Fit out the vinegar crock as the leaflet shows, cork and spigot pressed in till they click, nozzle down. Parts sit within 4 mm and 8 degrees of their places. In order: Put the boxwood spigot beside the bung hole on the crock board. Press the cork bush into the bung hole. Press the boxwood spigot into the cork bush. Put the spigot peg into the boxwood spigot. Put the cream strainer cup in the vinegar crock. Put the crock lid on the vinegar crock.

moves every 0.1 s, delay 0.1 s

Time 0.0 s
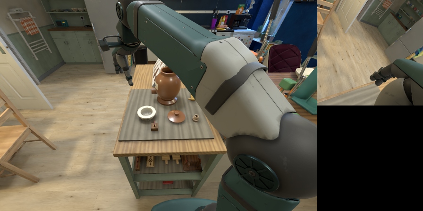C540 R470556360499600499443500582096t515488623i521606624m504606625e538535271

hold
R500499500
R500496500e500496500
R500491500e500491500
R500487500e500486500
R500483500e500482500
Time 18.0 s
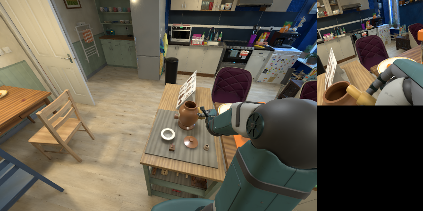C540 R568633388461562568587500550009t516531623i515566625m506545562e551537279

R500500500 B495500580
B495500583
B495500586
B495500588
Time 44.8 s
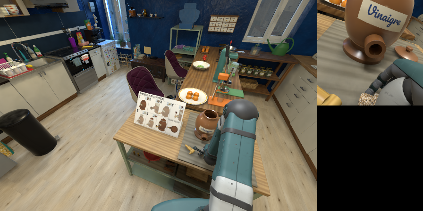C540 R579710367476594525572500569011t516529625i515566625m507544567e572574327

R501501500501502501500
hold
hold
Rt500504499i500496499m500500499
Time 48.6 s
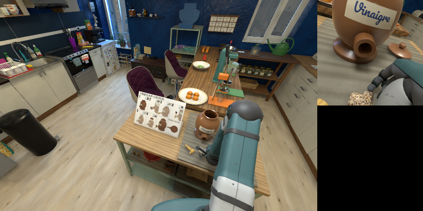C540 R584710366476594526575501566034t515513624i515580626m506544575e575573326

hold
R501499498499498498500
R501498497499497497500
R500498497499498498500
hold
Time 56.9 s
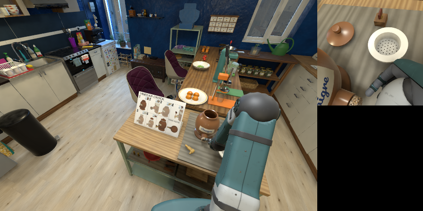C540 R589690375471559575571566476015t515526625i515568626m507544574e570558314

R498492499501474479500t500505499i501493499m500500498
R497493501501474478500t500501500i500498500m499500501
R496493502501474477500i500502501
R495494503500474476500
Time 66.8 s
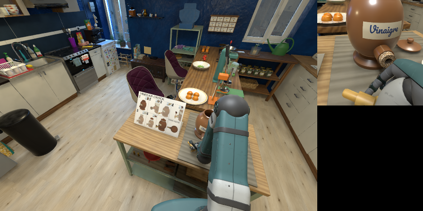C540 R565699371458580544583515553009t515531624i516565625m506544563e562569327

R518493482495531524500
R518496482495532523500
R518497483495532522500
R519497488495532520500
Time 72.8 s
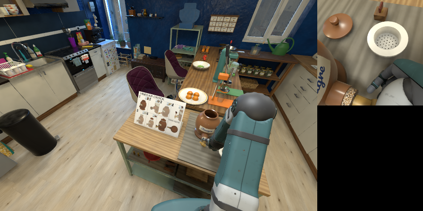C540 R587691374468563571570566473031t515515624i515579625m506543574e569558314

R507482488506482484500
R502491500507476479500
R498497507507474476500
R497499509506474474500
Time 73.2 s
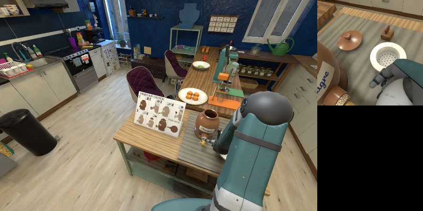C540 R590684369467564569583554490047t515504624i515589625m506543574e570553309

R495499509506475473500
R494498507506476472500
R492498504505477471500
R491498502505478470500
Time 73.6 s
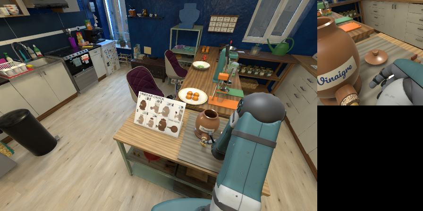C540 R589684372469572562594515531047t515504624i515589625m506543574e571557313

R490497500505480469500
R489497497505481468500
R489496494505483467500
R488496492505485467500
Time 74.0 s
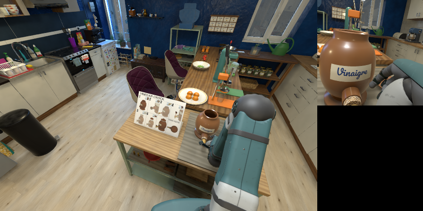C540 R586682372485579559578473556047t515504624i515589625m506543574e571562318

R488496493505486466500
R489497496505488466500
R494497505505490469500
R499498514504493475500
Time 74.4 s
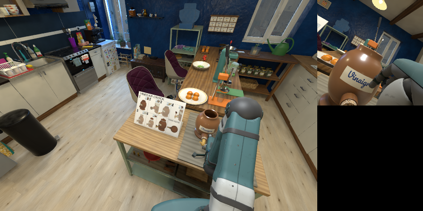C540 R583681369508577563549442565047t515504624i515589625m506543574e571571325

R504499520502496485500
R506500521
R504499515
hold
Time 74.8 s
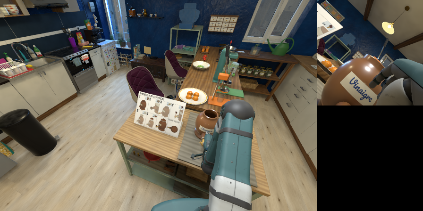C540 R584680376525570567523428566047t515504624i515589625m506543574e571575329

R500499501501500500500
hold
hold
R494502502500499500500
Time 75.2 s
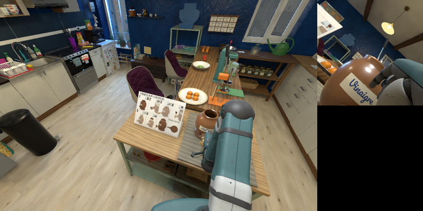C540 R584679378525569568523428565047t515504624i515589625m506543574e571575329

R489504504500497500500
R487506505500497500500
R489507504500497501500
R490509503
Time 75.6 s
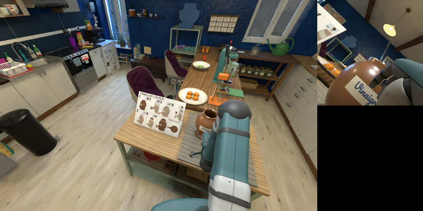C540 R582680379523569569521428566047t515504624i515589625m506543574e569577330

R492510503500498500500
R494511502
R496511501501499499500
R498512500
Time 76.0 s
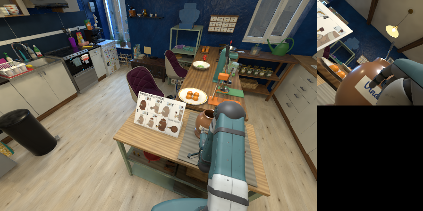C540 R578685380520569569520428566047t515504624i515589625m506543574e568581333

R500513500502500500500
R502513499
R504512497502501500500
R506510497502501499500
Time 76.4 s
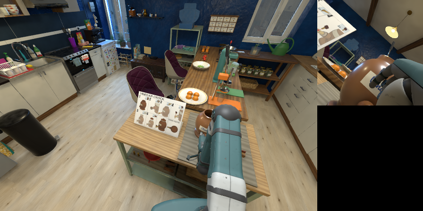C540 R578690380521568571519426565047t515504624i515589625m506543574e569588336

R507509496501502499500
R506506497
R505503498501501500500
R504502498501501500500
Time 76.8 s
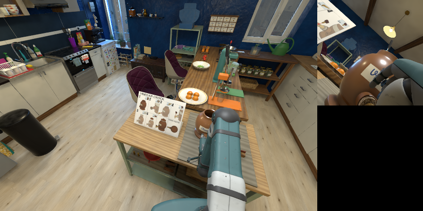C540 R580693379523566571520425563047t515504624i515589625m506543574e571593337

R503502499
hold
R500500498499500500500
R495497493498499500500
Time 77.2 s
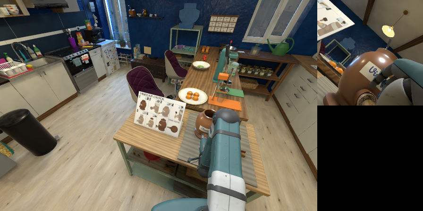C540 R581694379523566572521424562047t515504624i515589625m506543574e572594337

R491495488496499501500
R495494491491500504500
R502493497486501506500
R507492502483502506500
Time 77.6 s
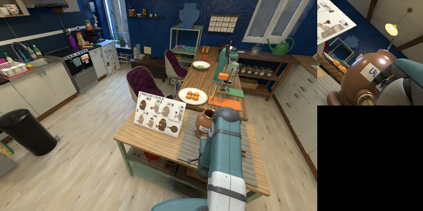C540 R579693375521571567522429567047t515504624i515589625m506543574e571589336

R507492502482502506500
R507493503482502507500
R508493502483502507500
R508493502484502506500
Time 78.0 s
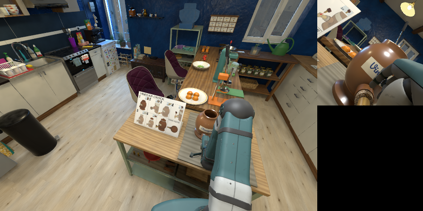C540 R581691376515586548529450581047t515504624i515589625m506543574e569571327

R507494502486501505500
R504496502491501503500
hold
hold
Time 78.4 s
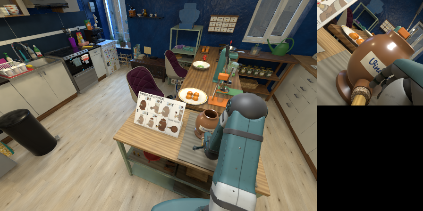C540 R584689376510594531533467588047t515504624i515589625m506543574e567562319

hold
R501504502
R501508504
R501509505
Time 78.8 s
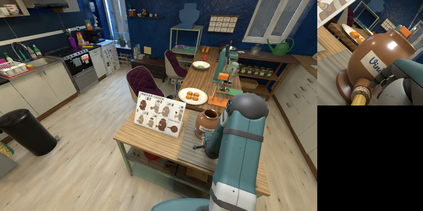C540 R584690376510595530534468589047t515504624i515589625m506543574e568562319

R501507505500500500500
R502506504
R503506506
R503506509
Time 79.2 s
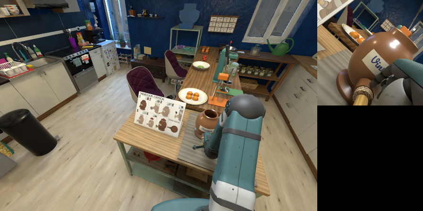C540 R585691378510594532533467588049t515503624i515591625m506543574e569564322

R504506510t500502500i500498501
R504505510t500505500
R504505510t500508501i500496501
R504506511t500510501i501495501
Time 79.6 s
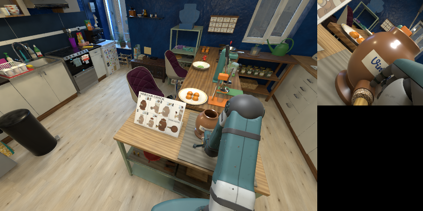C540 R586691381510594531533467588056t515497624i515591625m506543574e569565323

R505506511t500513501
Rt500516501
Rt500519501i501496501
Rt499521501
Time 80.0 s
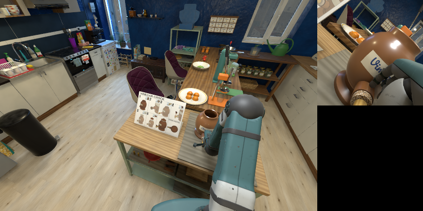C540 R586691382510595531533467588058t516494624i515590625m506543574e569565323

R503507508t498523500
Rt498524500
Rt498526499
R501507503t497527499i500495500
R498506496t497527498
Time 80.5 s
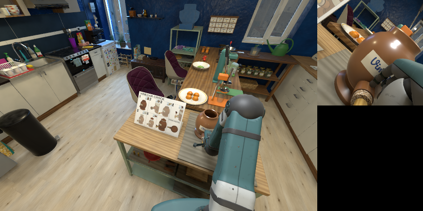C540 R586691382510595531534468589055t517497624i515592626m506543574e569565323

R497504493t497526498i501492500
R498501492t497523498i501489501
R498496493i500487501
R498492492i500487501
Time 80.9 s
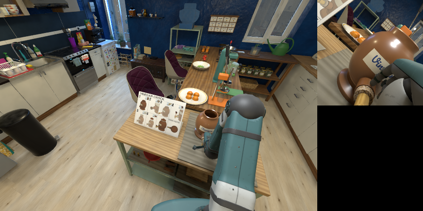C540 R584691377510595531534467588042t516511624i516593625m506543574e568564321

R498492495t497511499
Rt498505500i500501500
Rt500499501i500506500
Rt501494502i500507500
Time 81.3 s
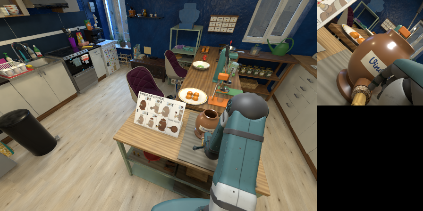C540 R583689375510595531534468589027t512521623i516583626m506543574e567561319

R500500500t502492502
Rt502490501
Rt502490500
Rt501491500
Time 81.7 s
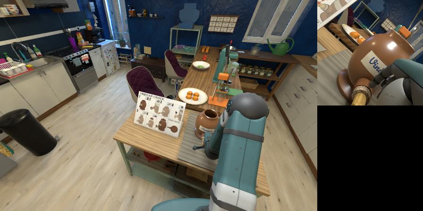C540 R583689375510595530534468589038t514513625i516589626m506543574e567561318

Rt501502500i500499500
R501494495500501500500t500511500i499490500
R502485488499502501500t500510500
R518483485498506502500t500509500i500490500
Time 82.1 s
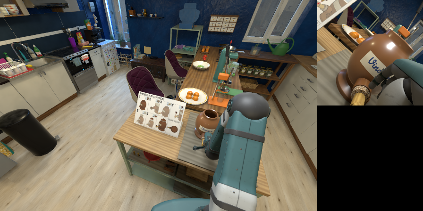C540 R584687373510595530534468588035t515513625i515584626m506543574e567560317

R541489487496512504500t500509500i500488500
R558498491494516506500t500508500i500487500
R565503493494517507500t500508499i500493499
R566505493494517507500i500495499
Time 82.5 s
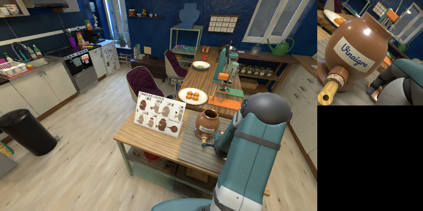C540 R597684369508597524548475584020t515522625i515572626m506543574e572555310

R567506493494516506500i501495499
R568508493495515506500t500499500i500499500
R568508494495515506500t500503499i500497499
R567509494495514507500t500499500i499501500
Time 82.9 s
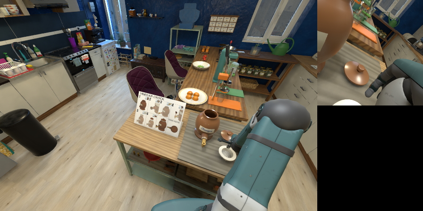C540 R626687367502599515570488571013t515526624i516566625m506543574e582558307

R565509494496513507500t500504499i500496499m500500499
R556508495497511505500t501510498i501490498m500500497
R544506495498508504500t502517495i503484495
R526503496498504502500t500497501i500504501m500500499
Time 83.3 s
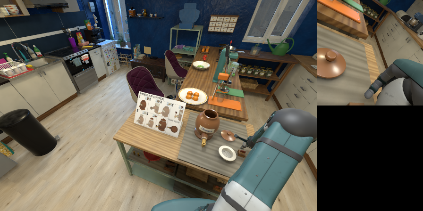C540 R647690365496599510580498559007t515530623i516562624m506543573e593565306

R511501498m500500502
R503500499500501500500
R501500499m500500502
hold
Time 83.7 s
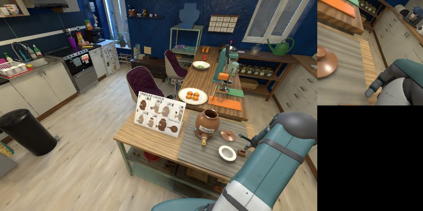C540 R654691365494599508583501556011t515528624i516565625m506543574e596568306

hold
R500507499
R500516499
R500522499
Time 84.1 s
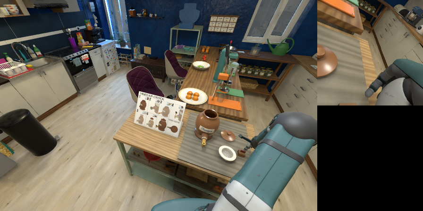C540 R654692364494599509583500556012t515527624i516566625m506543574e597568306

R500524500
R499521501500499499500
R499517501
R499510500
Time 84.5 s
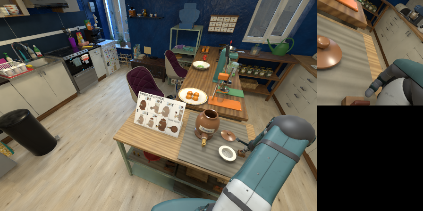C540 R654701364494599508583500556012t515527624i516566625m506543574e600574309

hold
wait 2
Rt500502500i499500500
Rt500505500i500497500
hold
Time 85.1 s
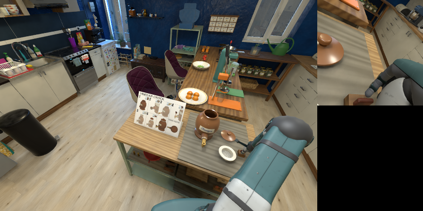C540 R654703364494599508582500557012t515527624i516566625m506543574e601576309

Rt500504500i500496500
Rt500504500i500497500
Ri500497500
Rt500504500i500496500
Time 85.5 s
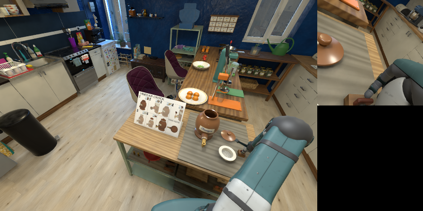C540 R654703364494599508582500557005t515533624i516562625m506543574e601576309

Rt500504500
Ri500496500
Rt500504500i501496500
Rt500501500i500499500
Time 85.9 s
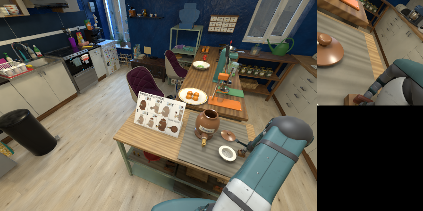C540 R654703364494599508582500557000t516537624i516559625m506543574e601576309

Rt500509497i501492497m500500498
Rt501516493i502485493m500500497
Rt502520492i504481492m500500497
Rm500500497
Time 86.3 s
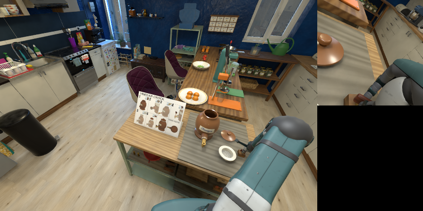C540 R654703364494599508582500557000t516539624i516557625m506544573e601576309

Rm500500497
Ri499482492m500500497
Rt504517493i498482492m500500497
hold
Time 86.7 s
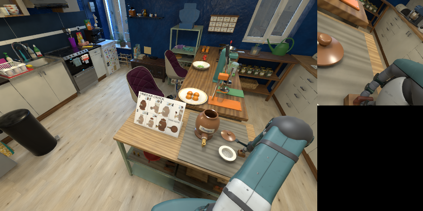C540 R654703364494599508582500557000t514540623i522556625m506544569e601576309

Rt507518493m500500497
R500494500
R500485500m500500497
R498475501
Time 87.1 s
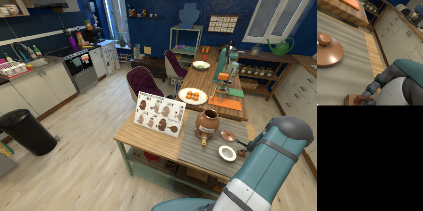C540 R654702364494599508582500557000t514540623i520556625m506544566e600576309

R496469501
R482467502500497500500t507518493m500501499
R465468504500494500500
R451471507500492499500
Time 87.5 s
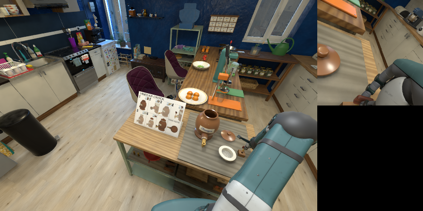C540 R652693365494599509582500557000t514540623i520556625m506544564e595567306

R445475508501491499500
R443480508501490500500
R442482508500490500500
R441484509500489500500
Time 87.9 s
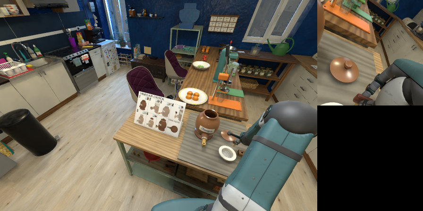C540 R630680367495599509574498567000t516540624i520556625m506545563e583556303

R440484510500488500500
R440486510501488500500t506518492
R439488509501487500500
R439494509501487500500
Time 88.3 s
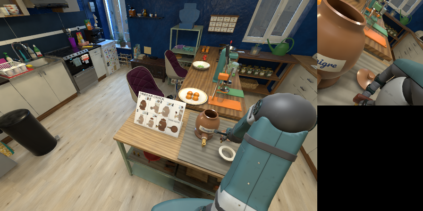C540 R607674370494599509562496578000t516540624i520556625m506545563e571548300

R441500509500487500500
R455511507500490500500
R475520505
R490519502500498501500
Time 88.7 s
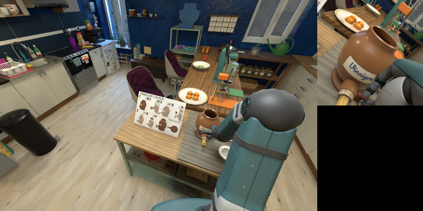C540 R586673373494599509548495588000t518540623i520556625m506545563e563546301

R496510502
hold
hold
R500503499503499498500
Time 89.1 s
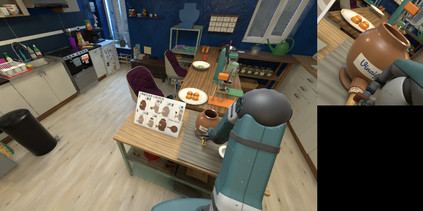C540 R583679373493599508547496588000t518540623i520556625m506545563e563549305

R501506497504498497500t505518493i500481491
R501505497503499498500
hold
Ri502483493
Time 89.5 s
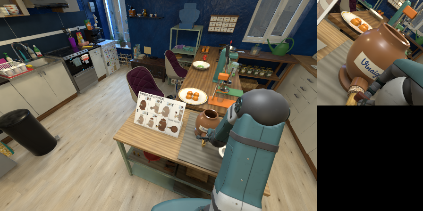C540 R584680373496599512545491589000t519539624i518556625m506545563e564550306

hold
hold
Rt499517493
R500501499
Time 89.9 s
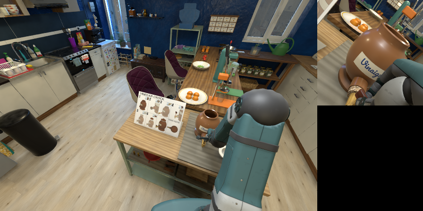C540 R584680373496599512545491589000t523540624i516556625m506545563e564550306

R500502499501500500500
R500503500t497516493i503482492
R500503500
R500503500
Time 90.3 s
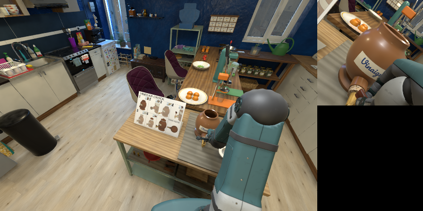C540 R584681372496599513545490589000t523540624i516556625m506545563e564551307

hold
R501502500t496517493
R501502500
R500503500
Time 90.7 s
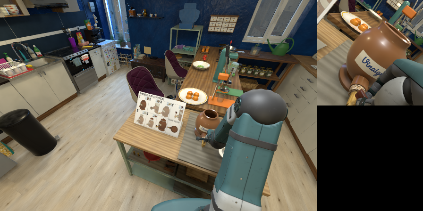C540 R584682372496599513545490589000t522540624i516556625m506545563e564551308

R500504500
R500505500
R500506500
R500506500t497517493i504481492
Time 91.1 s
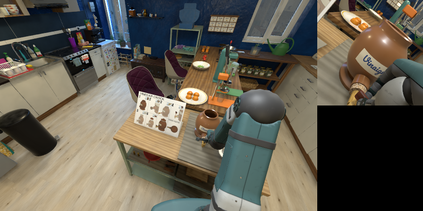C540 R584683372496599513545490589000t520540624i516556625m506545563e565552309

R500505500
R500505500
R500506500i494481491
R500506500t506513495i492489495
